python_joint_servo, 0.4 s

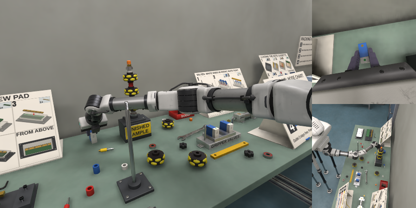R joints -13 79 -86 55 -135 61 59, 883 485 899, 63 23 -75, 33 -94 -1, 26. Torso joints 678. Base. Camera 82 354 1238, 93 -22 -28, -25 -97 -5
arm.servo_j([-0.228, 1.382, -1.504, 0.960, -2.365, 1.066, 1.029])
arm.gripper.move(0.026)
torso.move(0.678)
base.move(0.000, 0.000, 0.000)

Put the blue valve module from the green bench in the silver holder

arm.servo_j([-0.228, 1.387, -1.502, 0.963, -2.362, 1.073, 1.028])
arm.gripper.move(0.001)
